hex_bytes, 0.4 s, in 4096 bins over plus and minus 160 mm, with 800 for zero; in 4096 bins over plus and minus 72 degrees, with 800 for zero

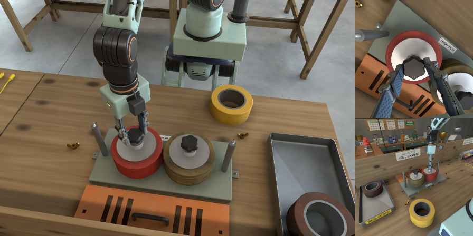R -114 566 407, 0 100 0, 73 0 68, 47. Base. Camera 729, 1 77 63, 100 -1 0

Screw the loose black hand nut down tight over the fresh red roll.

8008018047F5805D8EBC5800800800
